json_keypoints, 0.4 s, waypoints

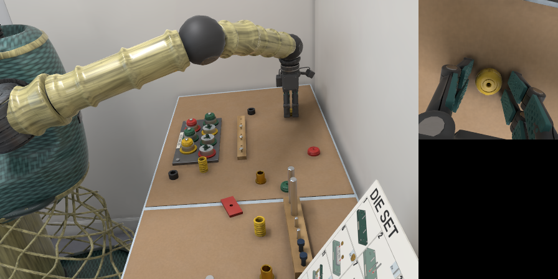R 913 68 21, 0 0 -100, -36 -93 0, 54. Base. Camera 447 -1187 676, 10 87 -49, 97 -19 -13
{"arm": {"points": [913.1, 68.1, 141.3, 925.7, 102.5, 21.2, 899.5, 33.7, 21.4]}, "base": [0.0, 0.0, 0.000]}

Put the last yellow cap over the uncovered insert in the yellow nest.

{"arm": {"points": [913.5, 67.9, 141.5, 921.7, 90.7, 21.5, 904.3, 44.9, 21.6]}}
